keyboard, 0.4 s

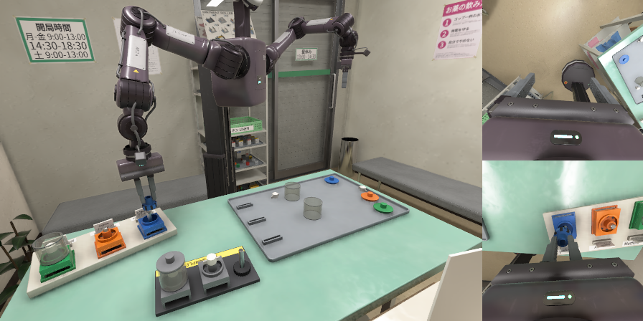R -284 318 588, 1 100 0, -84 0 -54, 20. L 521 76 1240, 0 100 0, -38 0 -93, 110. Base. Camera 452, -2 35 94, 100 5 0

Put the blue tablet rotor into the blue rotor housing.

R> a7 f9 s1 x10
